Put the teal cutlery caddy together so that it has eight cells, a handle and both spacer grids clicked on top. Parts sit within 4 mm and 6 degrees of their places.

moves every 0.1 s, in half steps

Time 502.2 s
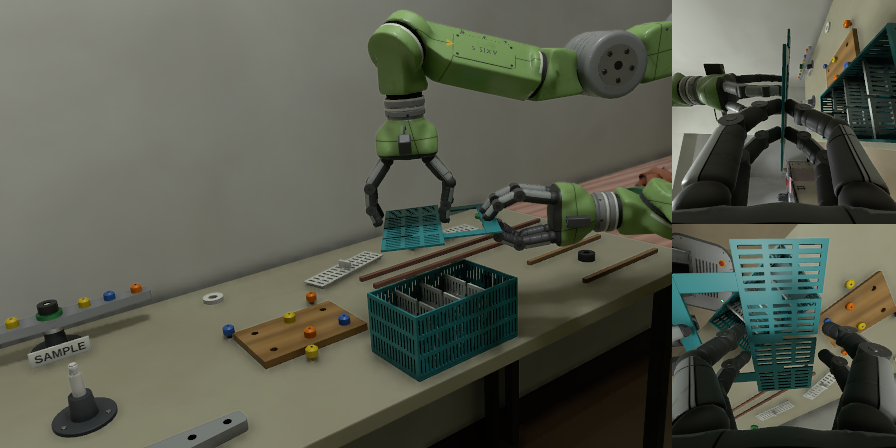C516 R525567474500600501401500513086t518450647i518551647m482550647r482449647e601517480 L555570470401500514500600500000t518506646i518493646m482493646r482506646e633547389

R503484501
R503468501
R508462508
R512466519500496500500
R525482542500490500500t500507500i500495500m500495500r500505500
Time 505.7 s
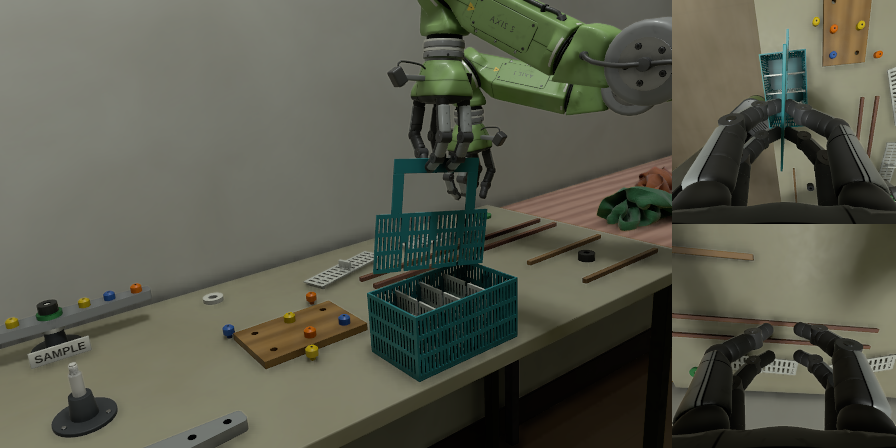C516 R568584558499600500420499439022t518481647i518519647m482519647r482481647e631530514 L536547472488598487458507591000t518506646i518493646m482493646r482506646e595514429

L504520489509482485500
L504508494504490494500
hold
hold
hold
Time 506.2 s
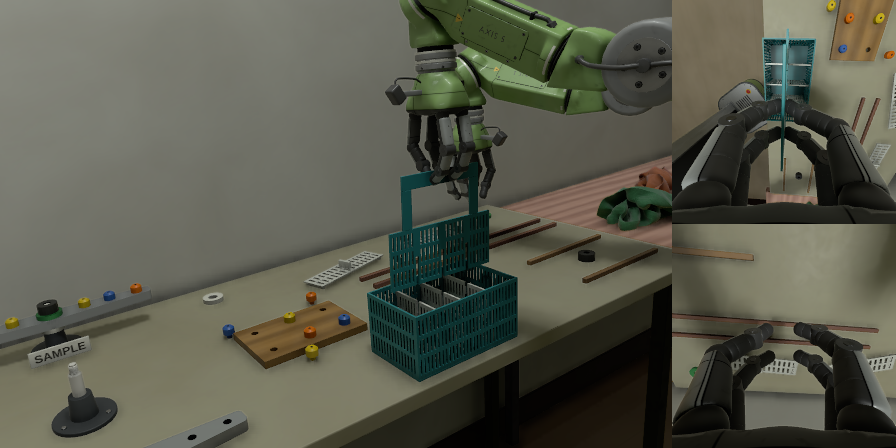C516 R568583558499600500420499439022t518481647i518519647m482519647r482481647e631530514 L537551471499600493448506585000t518506646i518493646m482493645r482506646e593514428

hold
L502500495
R500498496
hold
hold
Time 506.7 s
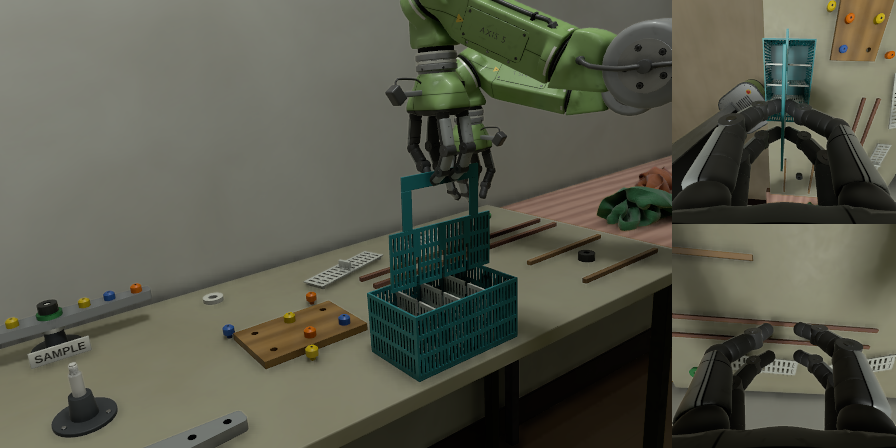C516 R567583558499600500420499439022t518481647i518519647m482519647r482481647e631530513 L537551470499600493448506585000t518506646i518493646m482493646r482506646e594514427

L501498497
hold
L501500497
L501504497
L501506497503500501500e497504499
L501506497e499504498
L503506497e497502499
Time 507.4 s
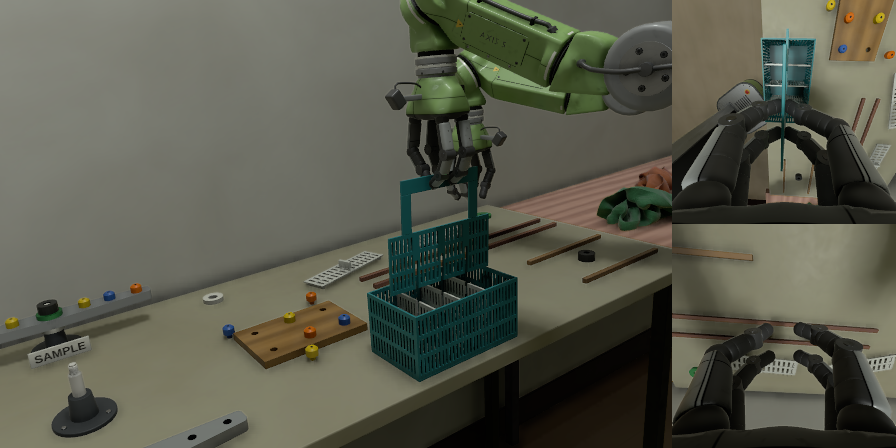C516 R567584558499600500420499439022t518481647i518519647m482519647r482481647e631530513 L536553470499600494448505585000t518506646i518493646m482493646r482506646e594515427

L503506497
L503506497
Re496502502 L504508498e500498500
L504510498e498498501
L504510498
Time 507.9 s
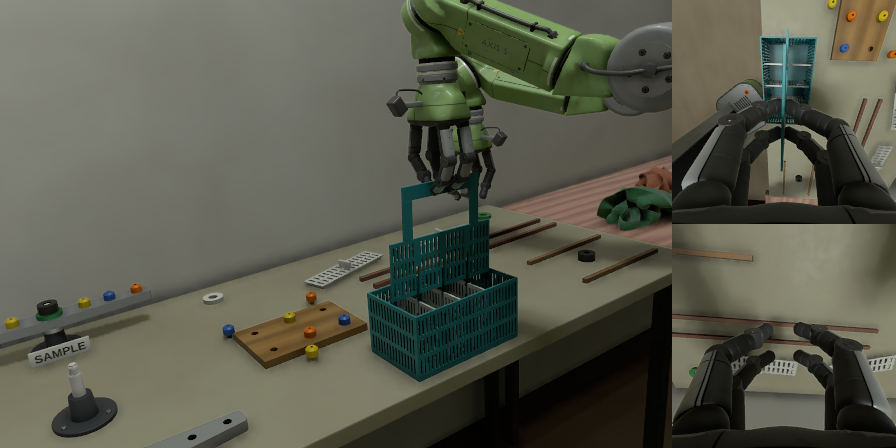C516 R568584558499600500420499439022t518481647i518519647m482519647r482481647e631530513 L537556470499600494448505585000t518506646i518493646m482493646r482506646e594516427

L503510497
Re496500502 L501508497502500499500e497498499
L498508496e494496501
L498508495501500497500e491500500
L498510495501500497500e491502500
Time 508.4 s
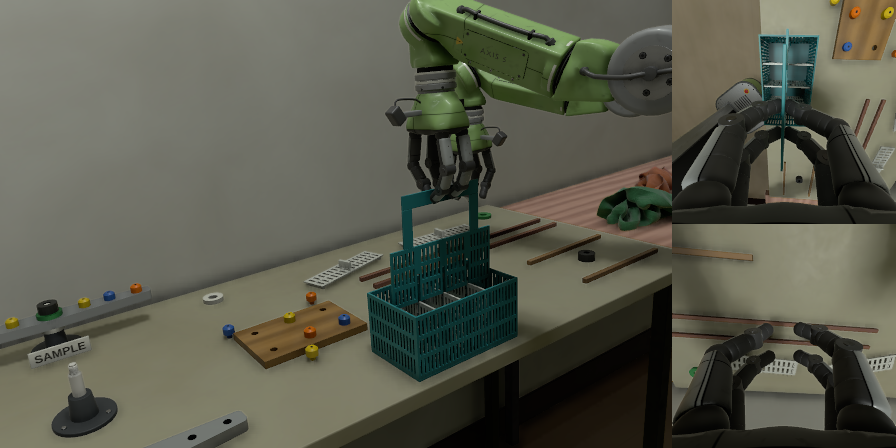C516 R567583558499600500420499439022t518481647i518519647m482519647r482481647e631531513 L536558470500600494448505585000t518506646i518493646m482493645r482506646e594516426

L498508495503500497500e491500500
Re496500502 L498510495e495498498
L498510496e496500500
L501510497e496504500
L503510497e496508502
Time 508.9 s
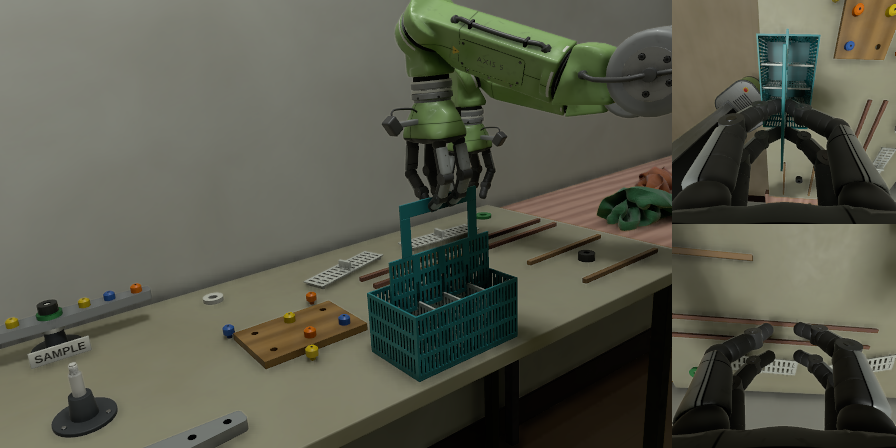C516 R567584558499600500420499439022t518481647i518519647m482519647r482481647e631531514 L536561470502600495448505585000t518506646i518493646m482493646r482506646e594517426

L503510497e497506499
Re496490502 L501508497e498504501
L501508497
L501510497502500499500
L503510497
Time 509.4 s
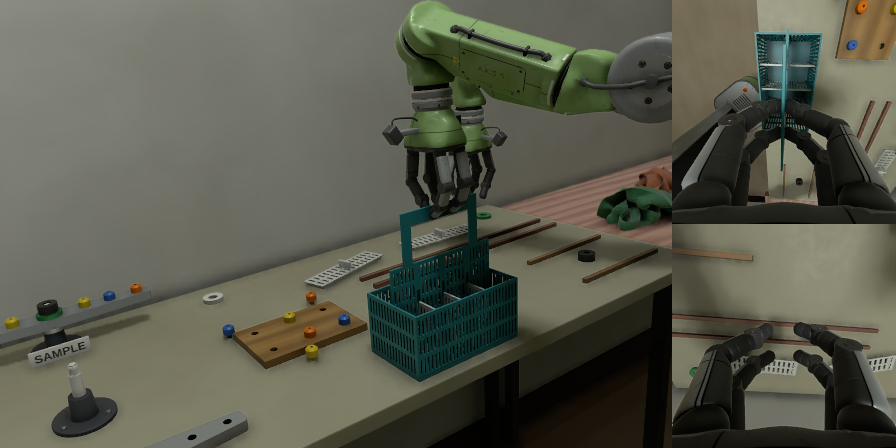C516 R568584558499600500420499439022t518481647i518519647m482519647r482481647e631530513 L536565469502600496448505585000t518506646i518493646m482493645r482506646e594518425

L502508499
L502510499
L502510499
L503510497
L503508497
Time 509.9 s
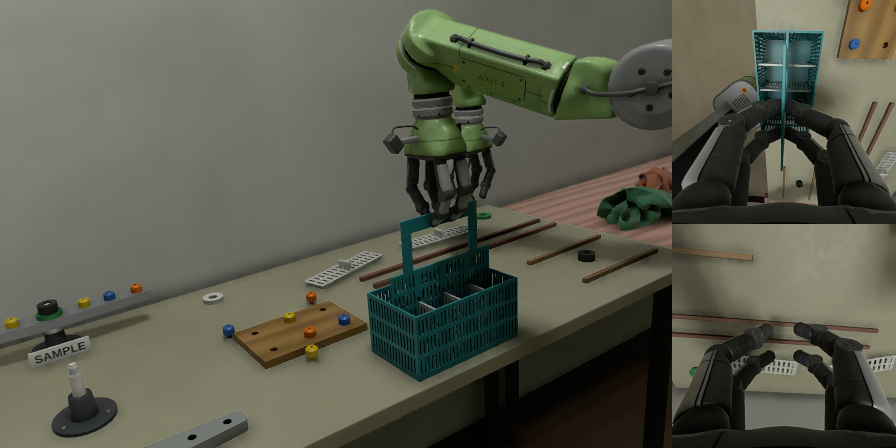C516 R567584558499600500420499439022t518481647i518519647m482519647r482481647e631530513 L536567470502600496448504585000t518506646i518493646m482493646r482506646e594520425

L501508497
L501508497
L501506497t500481490m500530481
hold
L504500498
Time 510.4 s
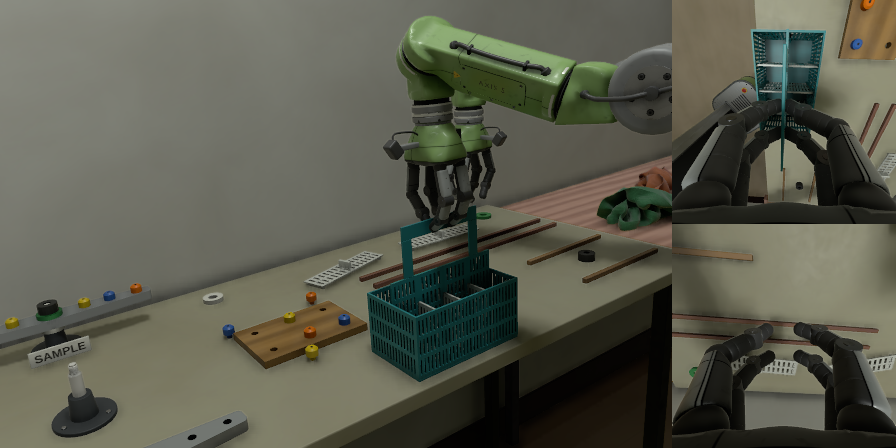C516 R567584558499600500420499439022t518481647i518519647m482519647r482481647e631530513 L535569470502600496448504585000t518506646i518493646m482493645r482506646e594522425

hold
L504502498
L501506497
hold
hold
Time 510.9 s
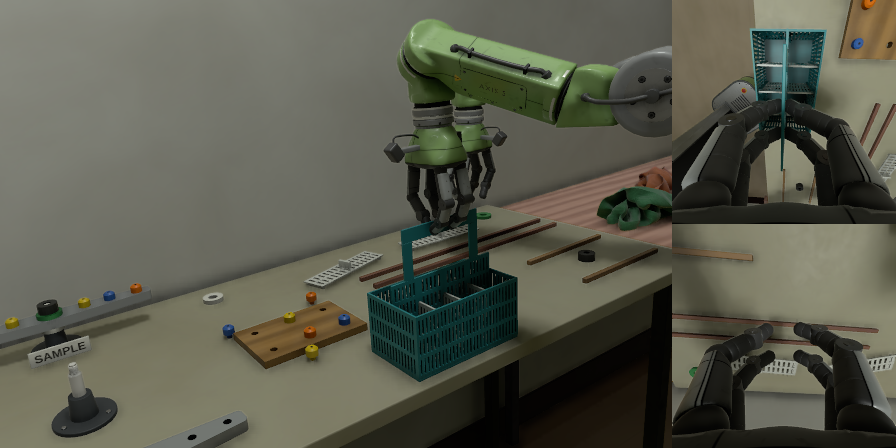C516 R567584558499600500420499439022t518481647i518519647m482519647r482481647e631530513 L536570470502600496448504585000t518506646i518493646m482493645r482506646e594522425

hold
R501484502499500498500e488500507 L503504497
R498466505 L503510497
R497440503 L502522499
R500422500 L502532499
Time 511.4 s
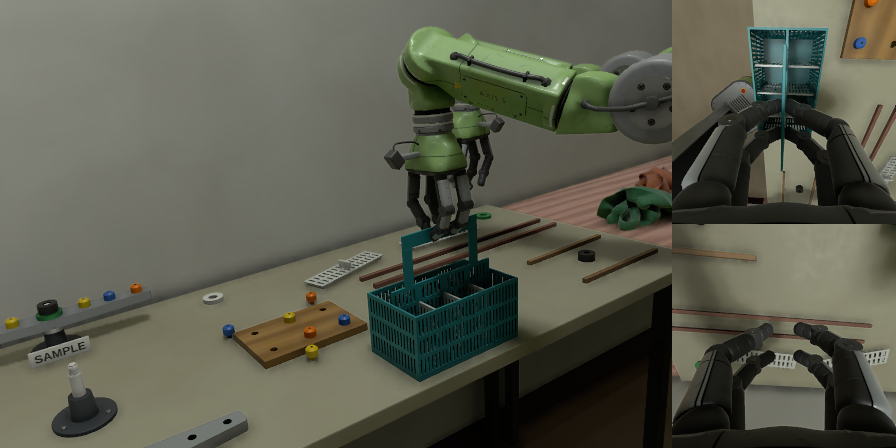C516 R567575559500600500420500439022t518481647i518519647m482519647r482481647e630528515 L536574470502600496448505585000t518506646i518493646m482493645r482506646e594524425

R501436497 L503538497
R501464497 L503534497t500485493i500525486m500523487r500478488
R502486499 L501522497t500495498i500509497m500508497r500492497
R502494499 L501508497t500501500i500499500m500499500r500501500
L501500497t500501500m500499500
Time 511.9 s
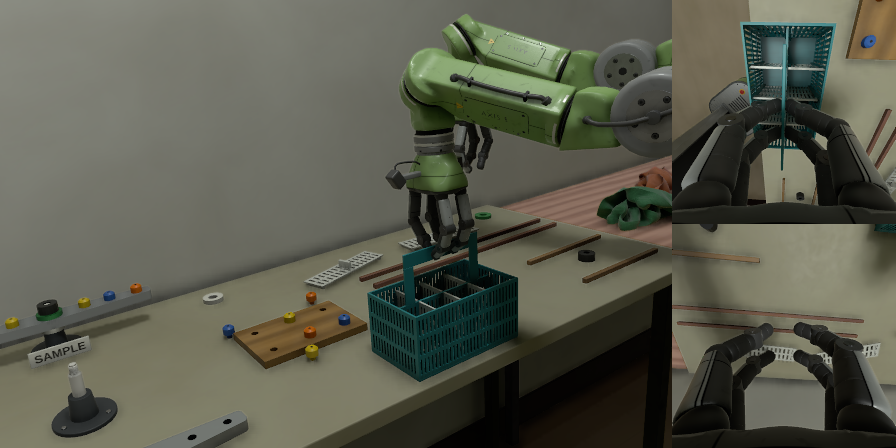C516 R567568559500600500420500439022t518481647i518519647m482519647r482481647e629523516 L536580470502600496448504585000t518507646i518492647m482492646r482507646e595528424

Lt500502499i500499499m500499499r500501499
Lt500502499i500498499m500498499r500502499
L501492497
L502468499t500507500i500493500m500493500r500508500
L502446499t500513501i500488501m500487501r500513501
L502444499t500512501m500489501r500512501
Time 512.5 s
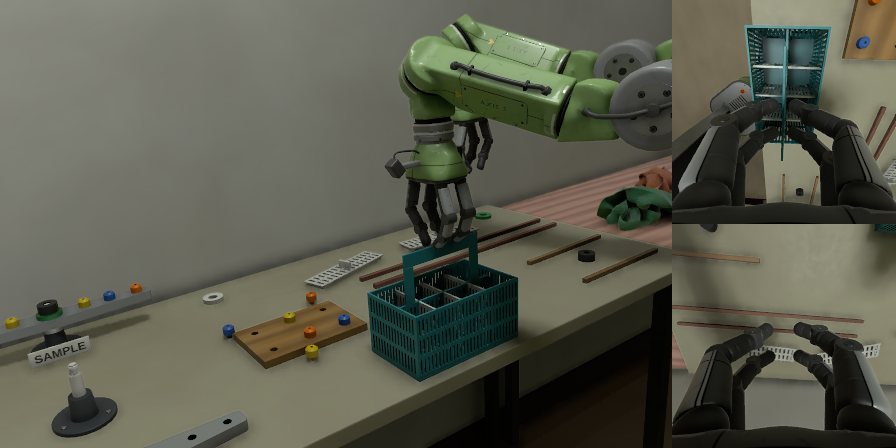C516 R567568559500600500420500439022t518481647i518519647m482519647r482481647e629523515 L536574470502600496448504585015t518515646i518485646m482484646r482514646e595525425

L503458497r500508501
L501476497
L501492497t500501500r500502500
L501498497
hold
hold
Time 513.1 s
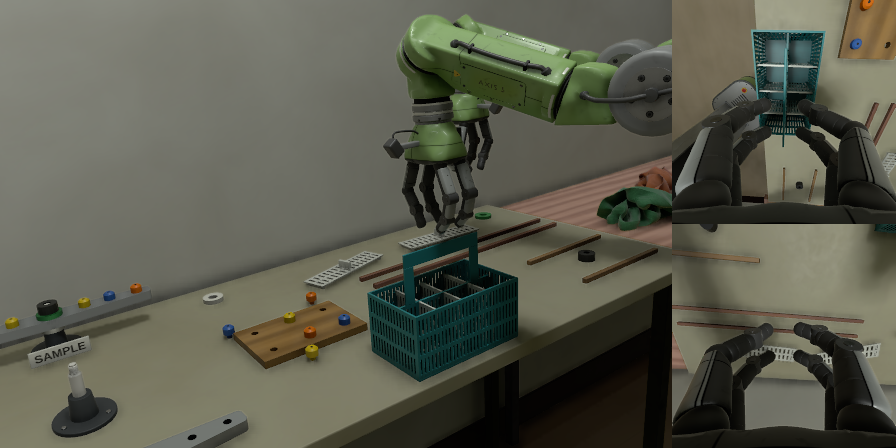C516 R567568559500600500420500439022t518481647i518519647m482519647r482481647e629523516 L536569470502600496448504585029t518523647i518478647m482477646r482523647e594522425

B503500502
B510499505
B520498509
B530497513
B538497517
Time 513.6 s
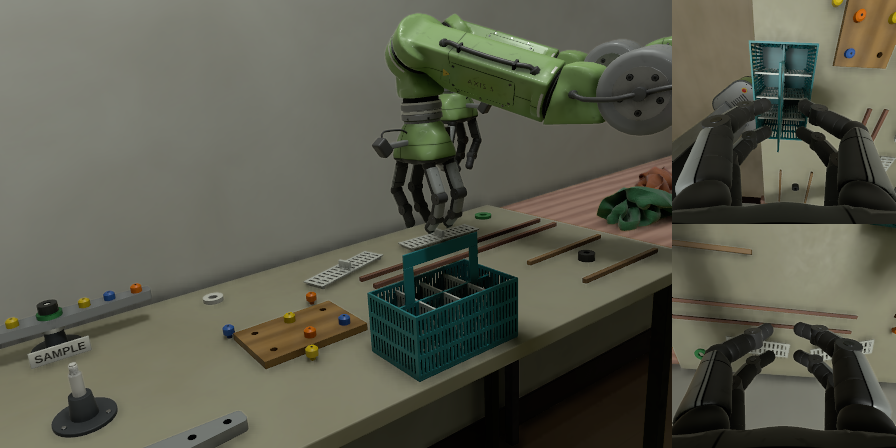C516 R558567559500600500422500437022t518481647i518519647m482519647r482481647e620523518 L529568469501600496446504584029t518523647i518478647m482477646r482523647e587522427

B544497520
B547497522
B549497523
B550497524
B548497523
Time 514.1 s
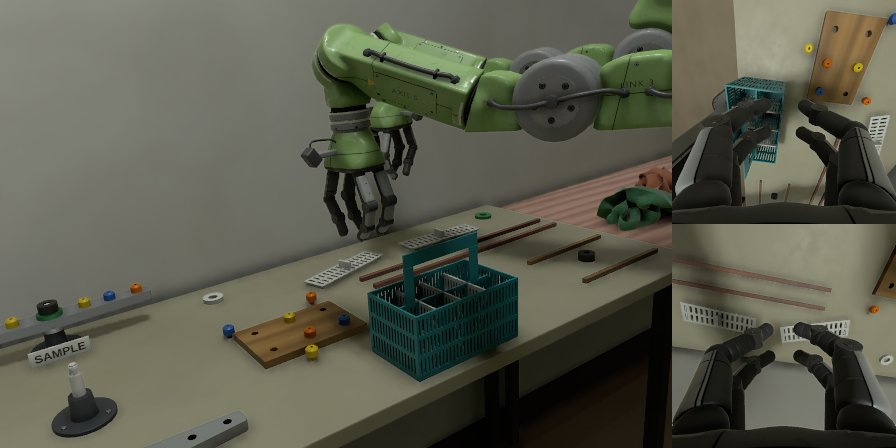C516 R525568561500600500427500431022t518481647i518519647m482519647r482481647e591523525 L503569469502600496439505579029t518523647i518478647m482477646r482523647e566522431

B545496521
B540497518
B534497516
B526498512
B517499508
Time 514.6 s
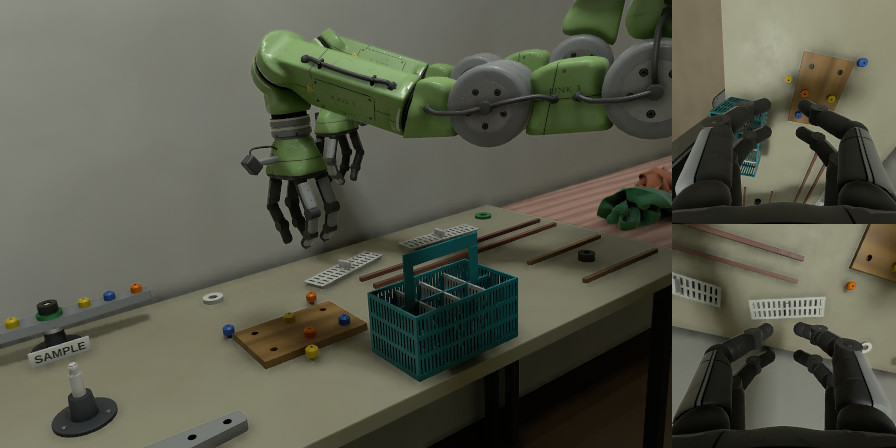C516 R498568561501600500432500427022t518481647i518519647m482519647r482481647e567523528 L483569468503600496434505575029t518523647i518478647m482477646r482523647e549522433

hold
hold
hold
hold
hold
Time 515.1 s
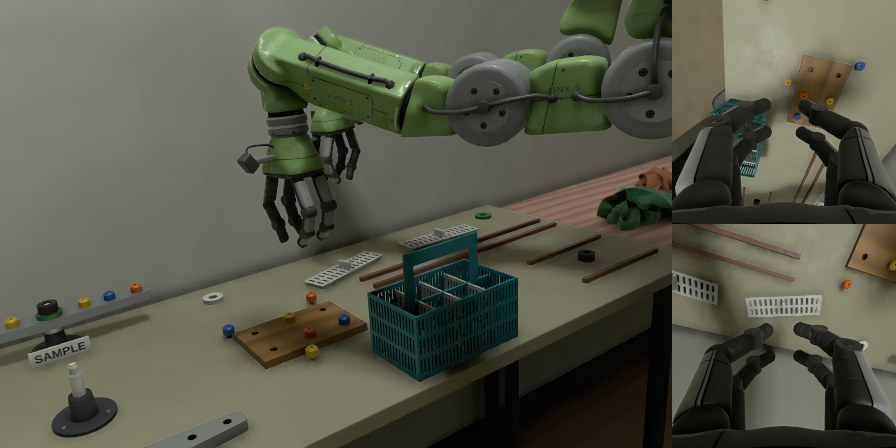C516 R498567560500600500432500426022t518481647i518519647m482519647r482481647e565523528 L483568467502600497434504575029t518523647i518478647m482477646r482523647e547522433

hold
hold
hold
hold
hold
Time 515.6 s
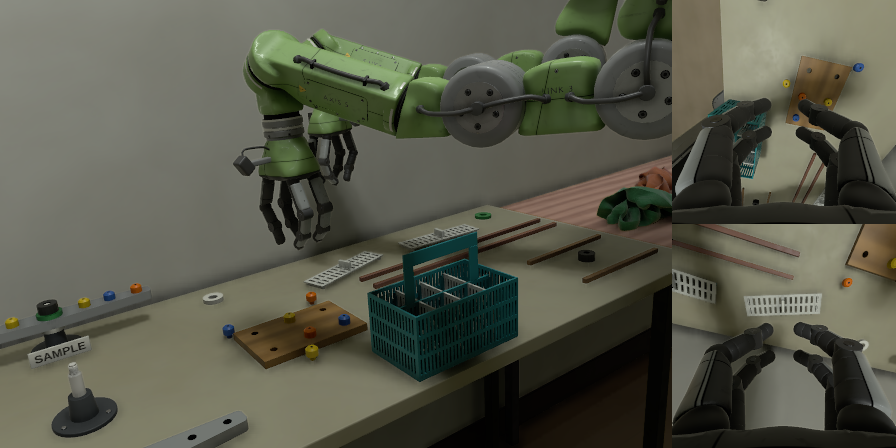C516 R496568560500600500432500426022t518481647i518519647m482519647r482481647e565523528 L481569467503600496434505575029t518523647i518478647m482477646r482523647e547522433

hold
R505530496
R507566495
R508596494500498500500
R509608496
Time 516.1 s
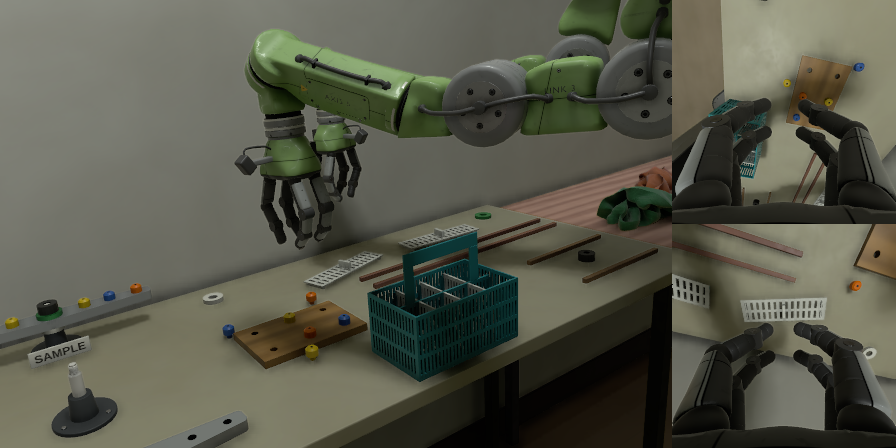C516 R498580560501600500433500426022t518481647i518519647m482519647r482481647e567530528 L481569467503600496434504575029t518523647i518478647m482477646r482523647e547522433

R507606497
R505594498
R502582499
R501572497
R501546497
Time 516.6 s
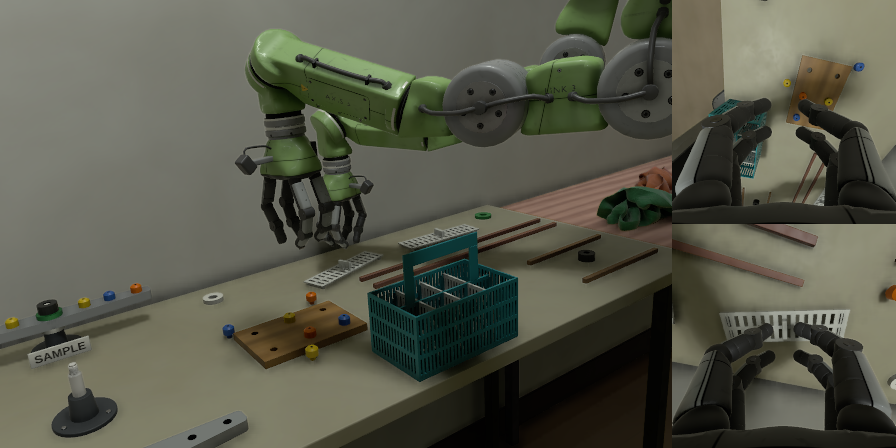C516 R498605559501600499433500426022t518481647i518519647m482519647r482481647e568539527 L482569467502600496434504575029t518523647i518478647m482477646r482523647e547522433

R502524499
R502508499
hold
hold
hold
